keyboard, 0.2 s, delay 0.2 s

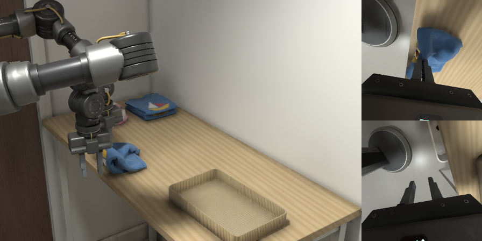R -253 726 1277, 0 100 0, 93 0 36, 34. L -246 773 1549, 6 100 4, 82 -7 57, 4. Base. Camera 867, 0 41 91, 100 0 0

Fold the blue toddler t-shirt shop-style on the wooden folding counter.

L> a7 f14 s5 k1 j1 x4
